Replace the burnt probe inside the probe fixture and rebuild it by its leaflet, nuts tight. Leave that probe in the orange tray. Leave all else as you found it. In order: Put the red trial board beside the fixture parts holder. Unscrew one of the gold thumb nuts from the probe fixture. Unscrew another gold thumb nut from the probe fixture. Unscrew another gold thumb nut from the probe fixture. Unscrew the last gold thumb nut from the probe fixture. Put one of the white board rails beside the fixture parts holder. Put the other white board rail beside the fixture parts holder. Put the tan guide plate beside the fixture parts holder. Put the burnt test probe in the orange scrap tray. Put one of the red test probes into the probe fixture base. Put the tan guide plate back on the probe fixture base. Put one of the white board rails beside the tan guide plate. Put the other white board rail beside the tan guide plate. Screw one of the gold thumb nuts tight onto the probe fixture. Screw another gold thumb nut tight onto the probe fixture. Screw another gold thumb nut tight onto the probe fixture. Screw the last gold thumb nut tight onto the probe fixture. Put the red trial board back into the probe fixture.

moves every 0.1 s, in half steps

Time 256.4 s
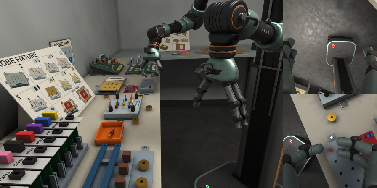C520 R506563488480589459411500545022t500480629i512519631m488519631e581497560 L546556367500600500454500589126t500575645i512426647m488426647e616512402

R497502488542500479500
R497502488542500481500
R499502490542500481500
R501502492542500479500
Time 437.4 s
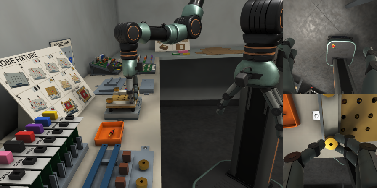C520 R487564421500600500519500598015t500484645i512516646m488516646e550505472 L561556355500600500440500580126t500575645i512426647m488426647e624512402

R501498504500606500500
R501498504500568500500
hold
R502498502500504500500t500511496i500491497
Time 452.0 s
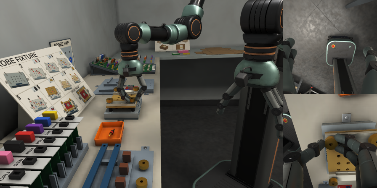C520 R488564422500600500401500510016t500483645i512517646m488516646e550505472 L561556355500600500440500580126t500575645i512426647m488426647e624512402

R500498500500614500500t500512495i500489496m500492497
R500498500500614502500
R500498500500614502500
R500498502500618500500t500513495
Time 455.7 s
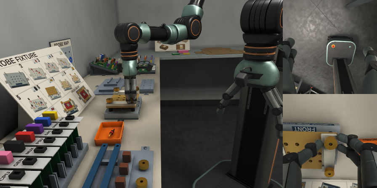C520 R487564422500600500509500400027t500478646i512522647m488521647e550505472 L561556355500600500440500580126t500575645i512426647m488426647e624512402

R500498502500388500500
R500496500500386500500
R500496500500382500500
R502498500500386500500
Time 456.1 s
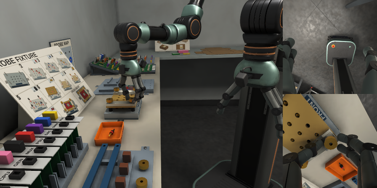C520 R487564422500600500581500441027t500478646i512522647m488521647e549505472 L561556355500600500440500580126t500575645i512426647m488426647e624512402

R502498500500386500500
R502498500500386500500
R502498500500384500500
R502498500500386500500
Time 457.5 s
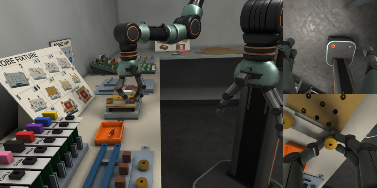C520 R487564422500600499591500542019t500482645i512517647m488518647e549505472 L561556355500600500440500580126t500575645i512426647m488426647e624512402

R502498502502560500500t500521491i500485494m500484494
R502496502500596500500t500521490i500485494m500485494
R502496504500610500500
R502496504500616500500t500520491i500485494m500486495
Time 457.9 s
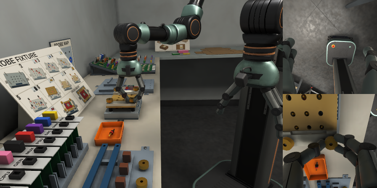C520 R487564422500600500599500483014t500484645i512515646m488515646e549505472 L561556355500600500440500580126t500575645i512426647m488426647e624512402

R504496503500614500500
R504496501500618500500t500519491
R504496501500614500500
R504496501500614500500t500518492i500486495m500487495
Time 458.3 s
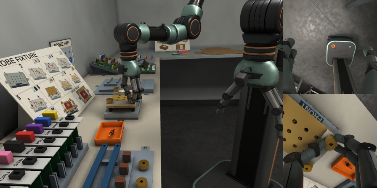C520 R487564422500600500553500415014t500484645i512515646m488515646e549505472 L561556355500600500440500580126t500575645i512426647m488426647e624512402

R504496501500616500500
R504496501500616500500t500517492i500487495
R504496499500616500500t500517493m500488496
R504496499500618500500t500516493
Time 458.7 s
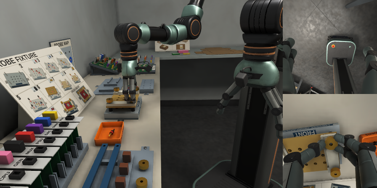C520 R487564422500600500482500402014t500484645i512515646m488515646e550506472 L561556355500600500440500580126t500575645i512426647m488426647e624512402

R504496499500616500500i500488495
R504496499500618500500
R502496500500614500500t500515494i500489496m500489496
R502496500500614500500
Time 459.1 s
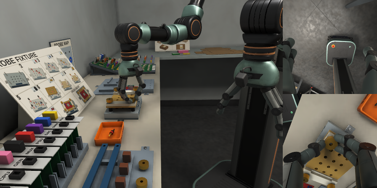C520 R488564422500600500414500449014t500484645i512515646m488515646e550506472 L561556355500600500440500580126t500575645i512426647m488426647e624512402

R502496500500614500500m500490496
R502496500500614500500t500514494
R502496500500616500500i500490496
R500496500500618500500
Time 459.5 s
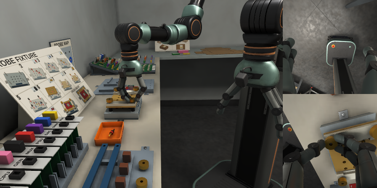C520 R488564422500600500408500540015t500484645i512515646m488515646e550506472 L561556355500600500440500580126t500575645i512426647m488426647e624512402

R500496500500616500500m500491497
R500496500500616500500
R500496500500616500500
R500496502500616500500
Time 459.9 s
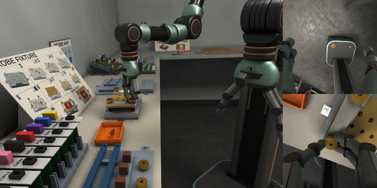C520 R488564421500600500470500595015t500484645i512515646m488515646e550505472 L561556355500600500440500580126t500575645i512426647m488426647e624512402

R500498502500616500500
R500498502500614500500
R500496502500614500500
R500496502500584500500
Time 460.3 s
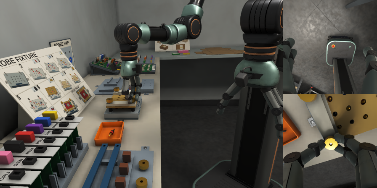C520 R487564421500600500551500586015t500484645i512515646m488515646e550505472 L561556355500600500440500580126t500575645i512426647m488426647e624512402

R502496502500536500500
R502496502500508500500
hold
Rt500512495i500491497m500492497
Rt500505498i500496499m500496499
Rt500499500i500501500m500501500
Rt500498500i500502500m500502500
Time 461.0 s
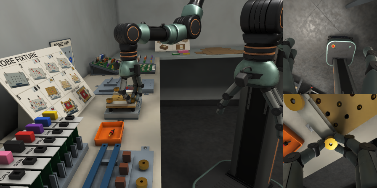C520 R487564422500600500564500577016t500483645i512516646m488516646e549505472 L561556355500600500440500580126t500575645i512426647m488426647e624512402

R502498502500498500500t500497500i500503500m500503500
R502498502500478500500t500497500i500503500m500503500
R502498502500450500500i500503500m500503500
R502498502500422500500
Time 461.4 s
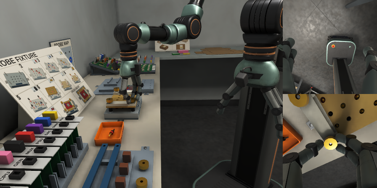C520 R487564422500600500550500587023t500479645i512519646m488519646e549505472 L561556355500600500440500580126t500575645i512426647m488426647e624512402

R504498499500400500500
R504498499500386500500t500499500i500501500m500501500
R504498501500384500500m500501500
R504498501498384500500t500499500i500501500
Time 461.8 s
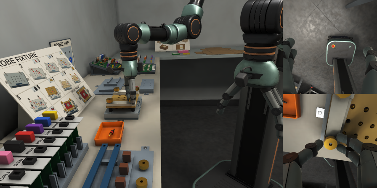C520 R487564422500600500474500597025t500478645i512521646m488521646e550505471 L561556355500600500440500580126t500575645i512426647m488426647e624512402

R504498501498384500500
R502498504500386502500
R502498504500386502500
R502498502500384500500
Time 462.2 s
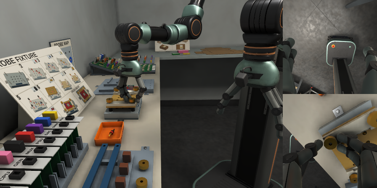C520 R488564422500600500416500554026t500478645i512521646m488521646e550506472 L561556355500600500440500580126t500575645i512426647m488426647e624512402

R502498502500384500500
R502498504500384500500
R502498504500386500500
R500498502500384500500
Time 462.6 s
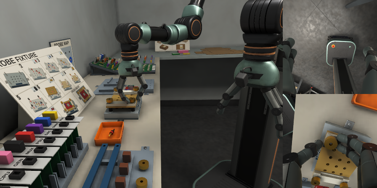C520 R488564422500600500407500462026t500478645i512521646m488521646e550506472 L561556355500600500440500580126t500575645i512426647m488426647e624512402

R500498502500386500500
R500498502500384500500
R500498502500386500500
R500498502500384500500
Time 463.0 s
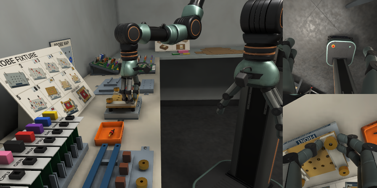C520 R487564422500600500467500405026t500478645i512521646m488521646e550506472 L561556355500600500440500580126t500575645i512426647m488426647e624512402

R500496502500386500500
R500496502500386502500
R500498500500386502500
R502498500500386500500
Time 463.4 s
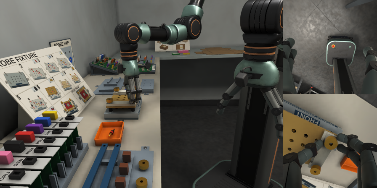C520 R487564422500600500549500413026t500478645i512521646m488521646e550505472 L561556355500600500440500580126t500575645i512426647m488426647e624512402

R502498500500386500500
R500498500500384500500
R500498500500412500500
R500496500500458500500
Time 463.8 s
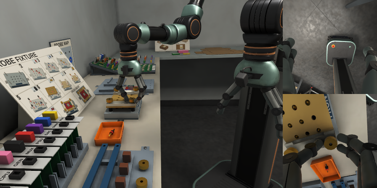C520 R487564422500600500596500471026t500478645i512521646m488521646e549505472 L561556355500600500440500580126t500575645i512426647m488426647e624512402

R502498502
hold
Ri500499500
Rt500505500i500495500m500495500
hold
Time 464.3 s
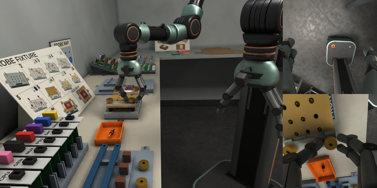C520 R487564422500600500597500476025t500478645i512520646m488521646e549505472 L561556355500600500440500580126t500575645i512426647m488426647e624512402

Ri500495500
R502498500500502500500t500501500i500499500m500500499
R502498502500518500500t500509497i500493498m500494498
R502498502500544500500t500518492i500487495m500487495
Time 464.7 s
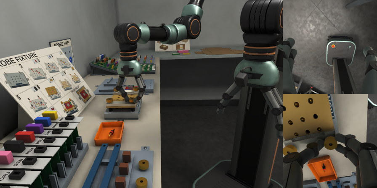C520 R487564422500600500596500474020t500481646i512518647m488518646e549505472 L561556355500600500440500580126t500575645i512426647m488426647e624512402

R502498502500574500500t500523489i500483493m500483494
R502498502500598500500
R504496501500610500500i500483493m500483493
R504496501500616502500t500522490
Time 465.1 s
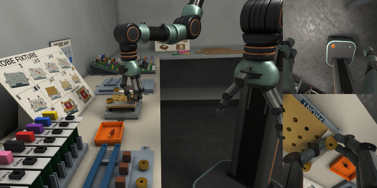C520 R487564422500600500557500418016t500483645i512516646m488516646e549505472 L561556355500600500440500580126t500575645i512426647m488426647e624512402

R502496500500614502500
R502496500500614500500m500483494
R502496500500616500500
R502496500500614500500
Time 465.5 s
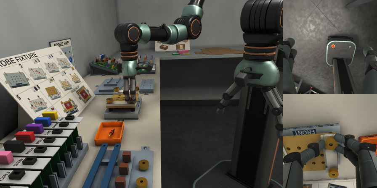C520 R488564422500600500477500403016t500483645i512516646m488516646e550505472 L561556355500600500440500580126t500575645i512426647m488426647e624512402

R502496500500616500500
R502496500500616500500
R502496500500616500500
R502496500500616502500
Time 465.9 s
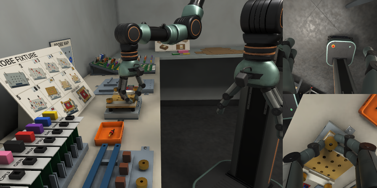C520 R488564422500600500412500453016t500483645i512516646m488516646e550505472 L561556355500600500440500580126t500575645i512426647m488426647e624512402

R502496500500614502500
R502496500500616500500
R500496500498616500500
R500496502500618500500
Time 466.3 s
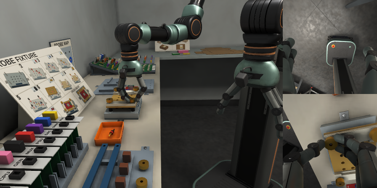C520 R488564421500600500406500535015t500483645i512514646m488517646e550505472 L561556355500600500440500580126t500575645i512426647m488426647e624512402

R502496502500614500500
R502496502500606500500i500487494m500481492
R502496504500590500500
R502496504500558500500t500520491i500488495m500482493
